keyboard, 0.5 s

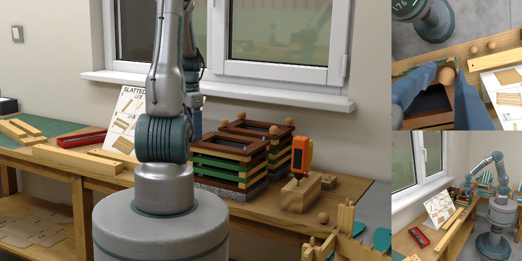R -19 460 1626, 1 100 -1, -44 1 90, 43. Base. Camera 647, 0 27 96, 100 0 0

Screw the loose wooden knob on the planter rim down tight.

> a9 r1 s18 q64
